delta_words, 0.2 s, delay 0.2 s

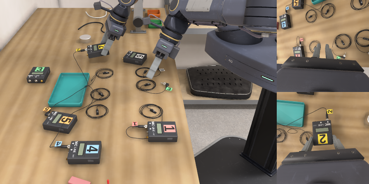R -137 514 1023, -45 89 -5, -17 -3 98, 64. L 40 491 792, -43 88 -22, 19 32 93, 17. Camera 586, 0 58 81, 100 0 0

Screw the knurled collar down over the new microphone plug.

R left 18 down 41 away 32 tipnear 3 cw 10 tipleft 6 close 10 L right 32 down 9 away 43 tipaway 7 ccw 34 tipleft 3
